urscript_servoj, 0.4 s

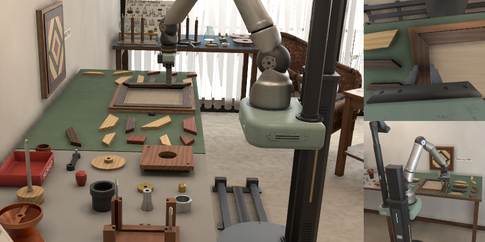R joints 26 26 -10 116 5 40 -39, 407 -252 49, -2 0 -100, 0 100 0, 29. Torso joints 453. Base. Camera 370 1724 569, -1 -94 -33, -100 0 3
servoj([0.4525, 0.4455, -0.1699, 2.0303, 0.0899, 0.6930, -0.6758])
rq_move(189)
set_torso([0.453])
set_base([0.000, 0.000, 0.0000])

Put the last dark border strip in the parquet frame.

servoj([0.4461, 0.4696, -0.1718, 2.0107, 0.0848, 0.6974, -0.6641])
rq_move(255)
